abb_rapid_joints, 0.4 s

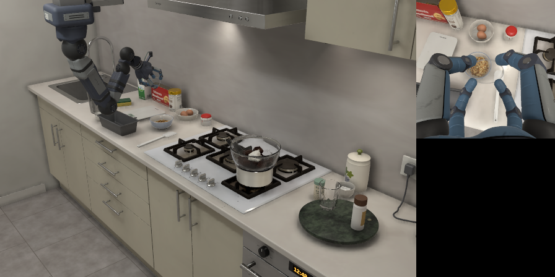R joints -20 19 135 1 -109 134, 442 161 1200, 66 25 -71, -22 -83 -50, 50, tips 0 -31 146, 33 -1 146, -1 35 146, -33 -1 146. Torso joints 536. Base. Camera -550 -2009 1903, 48 78 -40, 85 -52 -1
MoveAbsJ [-20.0,19.1,134.7,1.3,-108.9,133.7], vmax, fine, tool0;
g_MoveTo 49.5;
Set_thumb [0.0,-30.7,145.9];
Set_index [32.7,-0.7,145.8];
Set_middle [-0.5,34.8,145.8];
Set_ring [-33.0,-0.9,145.7];
Set_torso [536.0];
Set_base [0.0,0.0,0.0];

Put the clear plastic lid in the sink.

MoveAbsJ [-20.0,19.1,134.7,1.2,-108.9,133.8], vmax, fine, tool0;
g_MoveTo 34.9;
Set_thumb [0.0,-27.5,144.8];
Set_index [27.5,-1.1,144.5];
Set_middle [-0.5,30.3,144.1];
Set_ring [-28.3,-1.5,144.6];
Set_base [-1.0,129.5,-0.6];
